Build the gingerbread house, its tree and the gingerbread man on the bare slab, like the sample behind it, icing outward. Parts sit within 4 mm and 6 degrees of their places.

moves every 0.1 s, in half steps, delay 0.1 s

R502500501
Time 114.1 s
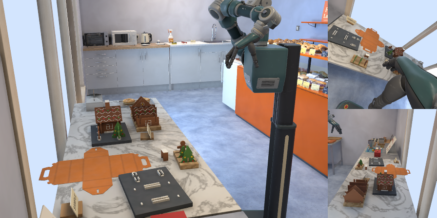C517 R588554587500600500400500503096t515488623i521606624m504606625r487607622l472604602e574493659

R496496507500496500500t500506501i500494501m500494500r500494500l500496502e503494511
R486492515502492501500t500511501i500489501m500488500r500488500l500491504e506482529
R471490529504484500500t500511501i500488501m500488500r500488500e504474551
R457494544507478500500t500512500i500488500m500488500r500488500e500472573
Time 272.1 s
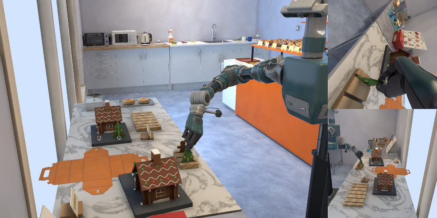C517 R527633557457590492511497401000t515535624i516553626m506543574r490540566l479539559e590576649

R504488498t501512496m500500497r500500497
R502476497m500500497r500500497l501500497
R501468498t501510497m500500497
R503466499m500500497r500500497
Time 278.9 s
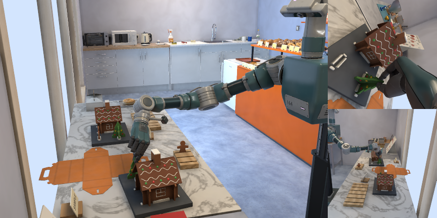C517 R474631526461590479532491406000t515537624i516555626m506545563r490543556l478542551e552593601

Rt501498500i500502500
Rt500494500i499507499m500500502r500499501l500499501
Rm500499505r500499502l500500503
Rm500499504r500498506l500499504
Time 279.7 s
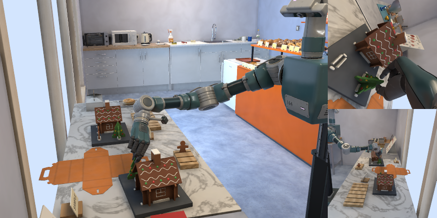C517 R474631526461590479532491406008t515530624i515564625m507543571r490540563l478540557e552593601

Rt500500501m500500502r500500502
hold
Rr500500501l501500501
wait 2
R504482498l500499501
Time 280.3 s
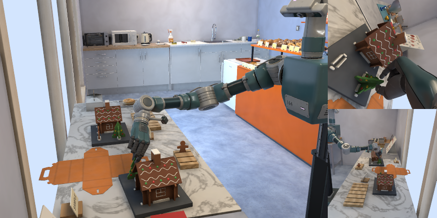C517 R474631526461590479532491406008t515530625i515563626m507543574r490540566l478540559e552593601

R506466501
R519458519504502493500
R534462540509504482500
R552472560512506472500
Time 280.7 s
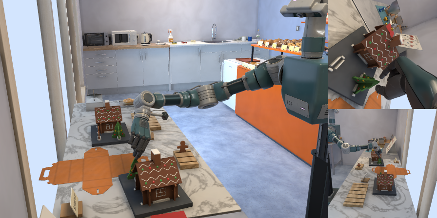C517 R476625527463591480531492405008t515530625i515563626m507543574r490540566l478539560e552591603

R564484572513508468500
R569492579515508464500
R569496579515508464500e521482550
R567498578513508463500e522482548
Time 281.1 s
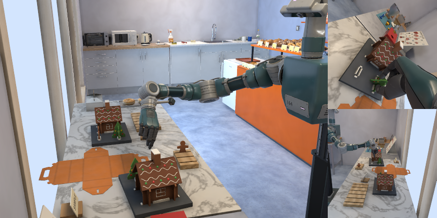C517 R491622545486599491524495403008t515530625i515563626m507543574r490540566l478539560e557586617

R567502578514508462500e524486545
R569504579514508462500
R569506579511508462500
R567512578510508464500
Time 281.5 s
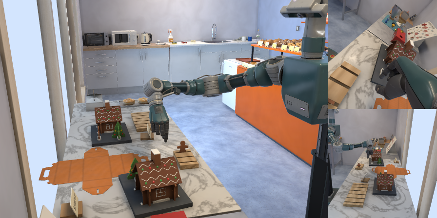C517 R506622562513599501517499401008t515530625i515563626m507543574r490540566l478539560e563584627

R562516575510508464500
R553520563510506468500
R544522550507504476500
R530524532505502484500
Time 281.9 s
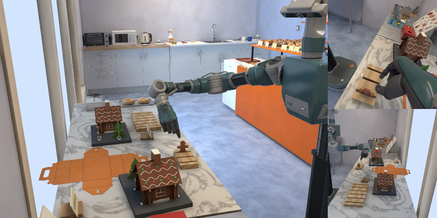C517 R518626576534594505512501401008t515530625i515563626m507543574r490540566l478539560e568583633

R517522518502502492500
R509514505502500497500
hold
hold
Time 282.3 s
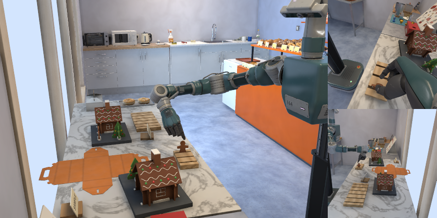C517 R522630581542591507511502401008t515530625i515563626m507543574r490540566l478539560e571584634

hold
R503508499
R504520498
R502530497
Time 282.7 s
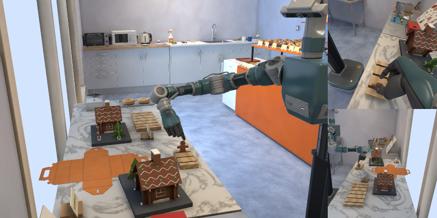C517 R522631581542591507511502401008t515530625i515563626m507543574r490540566l478539560e571584634

R502532497
R502528497
R503520499
hold
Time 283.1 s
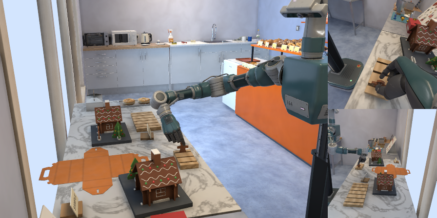C517 R522638581542591507511502401008t515530625i515563626m507543574r490540566l478539560e571587633

R503502499
Rt500504500i500496500
Rt500506500i500494500
Rt500506500i500493500
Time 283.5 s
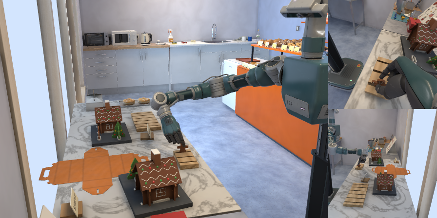C517 R522639581542591507511502401006t515532625i515562626m507543574r490540566l478539560e571587633

Rt500506500i501493500
Rt500506500i501493500
Rt500506499i501494499
Rt500504498i501494498
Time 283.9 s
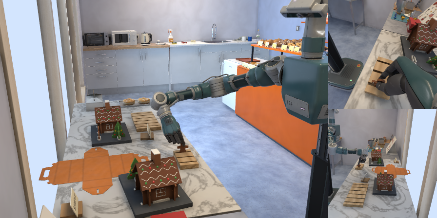C517 R522639581542591507511502401000t515538625i516556627m507543574r490540566l478539560e571587633

Rt501509496i502491496m500500498r500501498l501501498
Rt502515494i502489495m500500497r500500497
Ri501492496m500500497l501501497
R503496499t502515495m500500497r500500497
